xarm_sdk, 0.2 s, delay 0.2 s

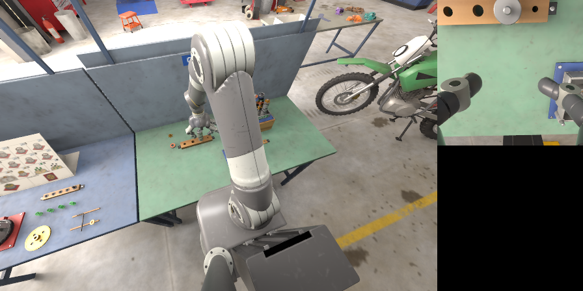R 541 57 180, 0 0 -100, -8 -100 0, 66, tips 0 -45 172, 30 125 157, 0 44 174, -30 125 157. Base. Head -19 58. Camera 6 134 893, 51 -17 -84, -33 -95 0
arm.set_servo_cartesian([540.7, 57.0, 180.5, 179.8, 0.1, -4.4])
arm.set_gripper_position(369)
arm.move_thumb(0.0, -45.4, 171.7)
arm.move_index(30.3, 124.6, 157.0)
arm.move_middle(0.0, 43.9, 174.0)
arm.move_ring(-30.3, 124.7, 157.0)
base.move(0.0, 0.0, 0.0)
head.move(-19.0, 57.6)

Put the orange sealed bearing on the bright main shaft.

arm.set_servo_cartesian([584.5, 142.6, 168.8, 180.4, 0.1, 12.1])
arm.set_gripper_position(370)
arm.move_thumb(0.0, -45.7, 171.7)
arm.move_index(30.3, 123.8, 157.9)
arm.move_middle(0.0, 43.8, 174.0)
arm.move_ring(-30.3, 124.4, 157.2)
head.move(-18.9, 57.6)
